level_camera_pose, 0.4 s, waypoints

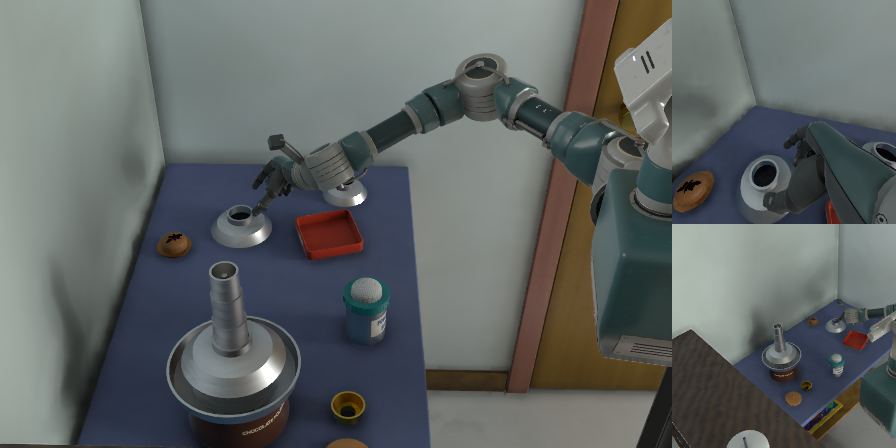R -155 973 1299, -64 76 -5, -8 0 100, 48, tips 15 4 125, 16 89 126, 6 44 74, -10 40 66, -21 39 60. Base. Camera 1051, 0 63 78, 100 0 0
R461743575436576495492500600048t500500500i500500500m500500500r500500500l500500500 B500500500

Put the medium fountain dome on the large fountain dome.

R453753573436576495492500600048l501500499
